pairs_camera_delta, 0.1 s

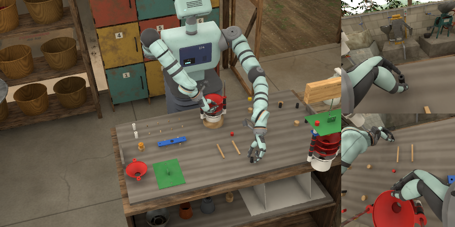R 227 -38 1872, 73 -1 69, 10 99 -9, 0, tips 13 34 104, 21 42 105, 6 42 105. L 383 210 1735, -45 84 31, -48 -52 71, 18, tips 12 -18 105, 13 -61 105, 5 -36 62. Base. Camera 1306, -8 -78 -62

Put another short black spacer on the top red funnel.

R: position x=+1 y=+7 z=+6 rotation rx=-0.1 ry=+0.1 rz=+0.1 grip=+1 thumb thumb_x=+2 thumb_y=+11 thumb_z=-4 index index_x=-2 index_y=-4 index_z=-1 middle middle_x=-1 middle_y=-6 middle_z=-3 | L: position x=+0 y=-1 z=+0 grip=+1 thumb thumb_x=+0 thumb_y=-1 thumb_z=+0 index index_x=+0 index_y=+0 index_z=+0 middle middle_x=+0 middle_y=+0 middle_z=+0 | base forward=+0 left=+0 turn_left=+0.0
